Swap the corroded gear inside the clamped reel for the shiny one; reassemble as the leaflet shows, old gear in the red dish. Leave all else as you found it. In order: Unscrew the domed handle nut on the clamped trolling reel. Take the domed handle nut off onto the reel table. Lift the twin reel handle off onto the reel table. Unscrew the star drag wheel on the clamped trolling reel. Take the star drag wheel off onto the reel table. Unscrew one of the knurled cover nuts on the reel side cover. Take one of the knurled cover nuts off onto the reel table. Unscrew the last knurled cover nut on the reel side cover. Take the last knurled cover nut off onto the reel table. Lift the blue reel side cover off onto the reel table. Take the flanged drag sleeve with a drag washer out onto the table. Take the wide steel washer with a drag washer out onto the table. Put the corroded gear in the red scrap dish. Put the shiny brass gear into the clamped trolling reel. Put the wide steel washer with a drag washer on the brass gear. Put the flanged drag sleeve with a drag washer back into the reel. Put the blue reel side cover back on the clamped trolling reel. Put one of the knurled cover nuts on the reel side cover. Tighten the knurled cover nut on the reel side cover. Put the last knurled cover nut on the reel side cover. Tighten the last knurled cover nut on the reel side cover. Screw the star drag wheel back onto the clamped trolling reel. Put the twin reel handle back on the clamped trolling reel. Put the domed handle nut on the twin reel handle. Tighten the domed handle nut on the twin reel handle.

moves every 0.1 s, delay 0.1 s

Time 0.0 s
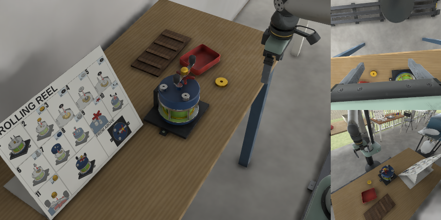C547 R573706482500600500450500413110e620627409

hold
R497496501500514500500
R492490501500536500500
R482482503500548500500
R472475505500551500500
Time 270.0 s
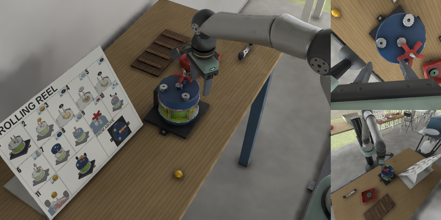C547 R521726484500600500457500590068e581640423

R481500488
R478500494
R478501502
R480500508
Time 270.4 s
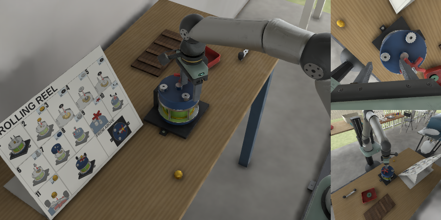C547 R512726480500600500457500590068e577642421

R484500515
R488501519
R495501522
R502500522
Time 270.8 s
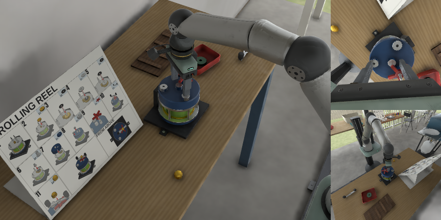C547 R506726486500600500457500590067e571647426

R509500520
R515500517
R519500511
R522500505
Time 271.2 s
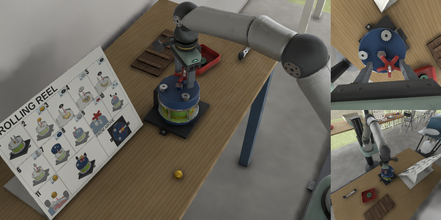C547 R511726494500600500456500590068e571649430

R522500498
R521500491
R516500485
R510500480
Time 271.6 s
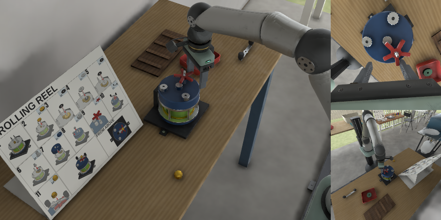C547 R520726493500600500456500590068e577644428

R503500478
R497499478
R490500480
R485500483
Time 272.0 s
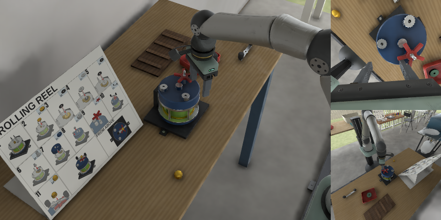C547 R520726484500600500457500590068e581640422

R480500490
R478500496
R478501504
R480501510
